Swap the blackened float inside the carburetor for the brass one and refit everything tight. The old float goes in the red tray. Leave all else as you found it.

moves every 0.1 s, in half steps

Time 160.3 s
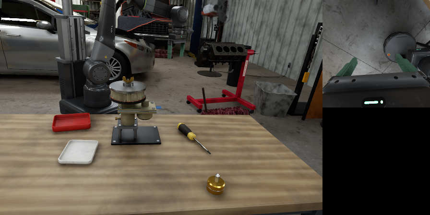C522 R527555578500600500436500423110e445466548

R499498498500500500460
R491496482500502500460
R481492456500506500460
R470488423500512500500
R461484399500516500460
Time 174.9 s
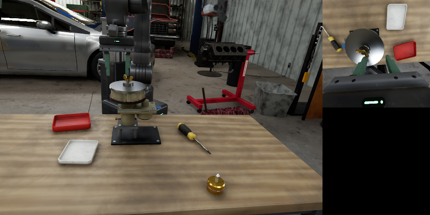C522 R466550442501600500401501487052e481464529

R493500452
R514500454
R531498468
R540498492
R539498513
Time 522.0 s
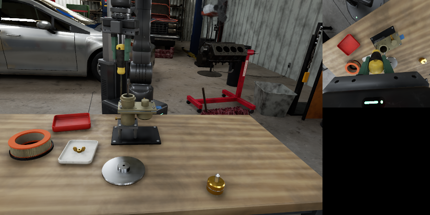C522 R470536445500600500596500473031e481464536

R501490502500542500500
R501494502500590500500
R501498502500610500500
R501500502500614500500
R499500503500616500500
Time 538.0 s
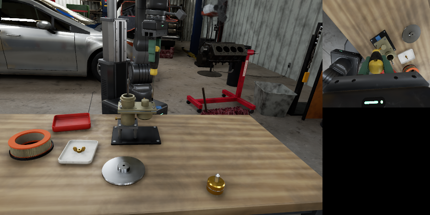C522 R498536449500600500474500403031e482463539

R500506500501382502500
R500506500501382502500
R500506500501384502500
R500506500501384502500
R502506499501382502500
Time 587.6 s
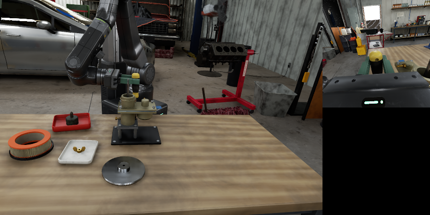C522 R485561468600506508508499400032e455476499

R487514502502498490500
R499508503503500496500
R501502502
R501500502500500500500
R501500502500500500507
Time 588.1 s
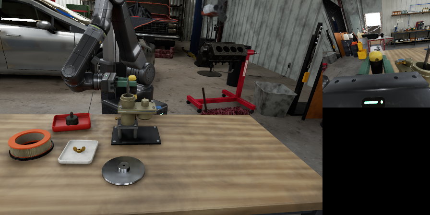C522 R482563469600498508508500400032e451479495

R505504502499500503500
R512514501499498507500
R512516501499498516500
R507514501497500526500
R503512501496502537507
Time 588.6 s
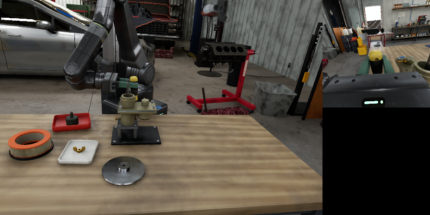C522 R483565469599508509509500400033e454477498

R498512501494500549500
R494512501495500555500
R488510499495500555500
R484508499494500554500
R484508499494500554500
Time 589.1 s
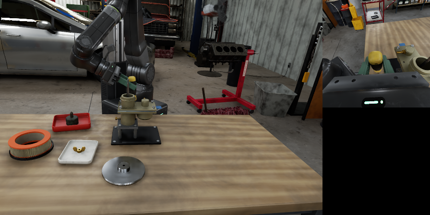C522 R481567468587548508509500400032e468468516

R485508501494500554507
R485508501494500554500
R484506499496500553500
R484506499496500553500
R485506501494500554500
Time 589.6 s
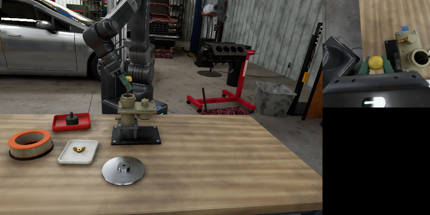C522 R476569468554584506509501400031e478464534

R487506502494500554500
R493504499494500549500
R496502500496500539500
R498502501498500523500
R500502500498500510500
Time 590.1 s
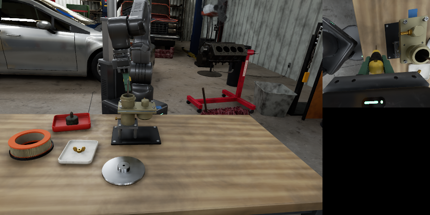C522 R474570468515599502509500400031e481463544

hold
hold
R503476501499492503490
R506448499498480505500
R512420497495464509500
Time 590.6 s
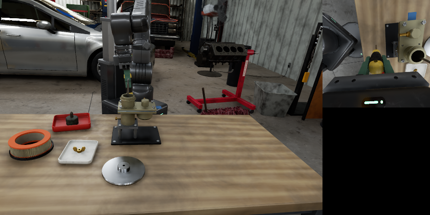C522 R474565468511599502516500401032e480463548

R515402489494448512500
R514392478493438514500
R509392467496436515500
R498398453498434510500
R485404441499434503500
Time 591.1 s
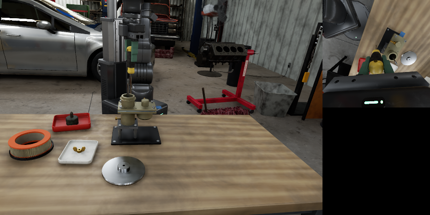C522 R476537461499600500565500424031e479463552

R476414434500438500500
R476428434500442500500
R480458443500448500500
R484488457500456500500
R492526477500466500500
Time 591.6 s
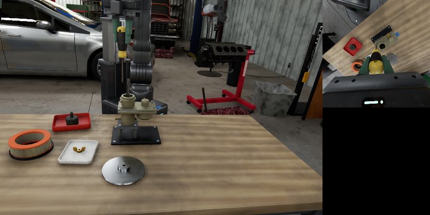C522 R470522445499600500594500466031e481463537

R498554492500474500500
R501558502500484500500
R502544504
R501524502
hold
